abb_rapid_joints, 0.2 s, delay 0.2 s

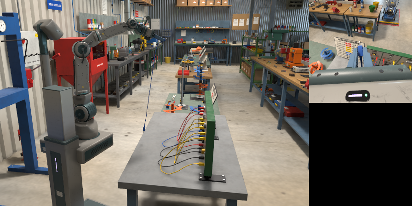R joints 80 -6 41 76 -11 44 16, 468 -336 691, 59 -69 -42, -76 -65 0, 12. Torso joints 511. Base. Camera -1160 -1116 773, 86 44 -28, 46 -89 0
MoveAbsJ [79.6,-5.8,40.5,76.5,-11.2,44.3,15.7], vmax, fine, tool0;
g_MoveTo 11.9;
Set_torso [510.7];
Set_base [0.0,0.0,0.0];

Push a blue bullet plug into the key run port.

MoveAbsJ [62.2,-3.5,27.0,75.2,-16.2,44.9,18.6], vmax, fine, tool0;
g_MoveTo 0.0;
